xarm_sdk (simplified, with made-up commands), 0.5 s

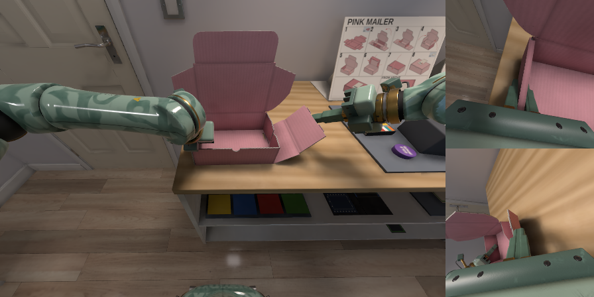R 557 -265 950, 55 57 -62, -5 -71 -70, 0. L 546 79 876, 57 2 -82, 2 -100 -1, 9. Base. Head 0 49. Camera 219 0 1207, 66 0 -75, 0 -100 0
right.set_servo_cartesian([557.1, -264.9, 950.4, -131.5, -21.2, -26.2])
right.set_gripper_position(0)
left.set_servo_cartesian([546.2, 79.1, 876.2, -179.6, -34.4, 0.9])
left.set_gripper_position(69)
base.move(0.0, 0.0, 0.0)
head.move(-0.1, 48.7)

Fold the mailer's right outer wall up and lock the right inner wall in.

right.set_servo_cartesian([555.1, -212.9, 944.5, -120.4, -19.1, -26.3])
right.set_gripper_position(461)
left.set_servo_cartesian([546.9, 77.5, 867.7, -179.7, -35.0, 0.8])
left.set_gripper_position(0)
